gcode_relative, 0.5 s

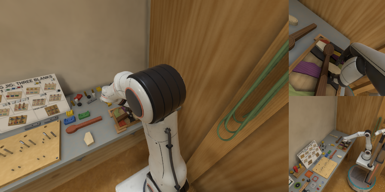R 516 -80 35, 1 -1 -100, -4 -100 1, 19, tips 21 39 176, 22 95 178, 9 64 89, -14 60 79, -31 59 72. Base. Camera 15 116 672, 66 -36 -66, -48 -88 0

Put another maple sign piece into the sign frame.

G91 G1 X-0.3 Y-1.1 Z-0.6 A0.0 B0.0 C0.0 S22.9
M100 (thumb) -1.6 -12.5 1.9
M100 (index) -0.4 11.1 1.8
